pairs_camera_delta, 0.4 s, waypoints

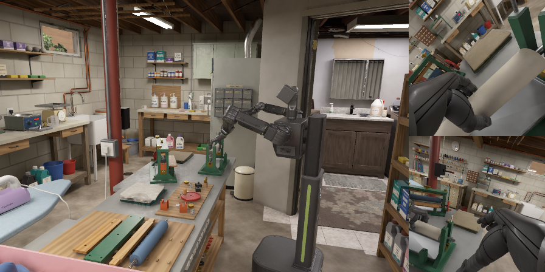R 303 -122 2307, -38 90 -21, -91 -33 24, 81, tips 13 -10 103, 18 89 104, 3 90 105, -11 90 102, -24 88 86. L 83 100 2119, -2 98 20, 95 8 -29, 41, tips 13 -12 104, 17 -66 105, 3 -66 105, -10 -66 102, -23 -63 92. Base. Camera 667, 2 -98 -20

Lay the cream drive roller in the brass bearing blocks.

R: position x=+0 y=+0 z=+0 | L: position x=+0 y=+41 z=+8 rotation rx=+0.1 ry=+0.0 rz=+0.1 grip=-15 thumb thumb_x=+0 thumb_y=-37 thumb_z=-13 index index_x=-1 index_y=+21 index_z=-5 middle middle_x=+0 middle_y=+12 middle_z=-3 ring ring_x=+0 ring_y=+5 ring_z=-1 little little_x=+0 little_y=+2 little_z=+0 | base forward=+0 left=+0 turn_left=+0.0
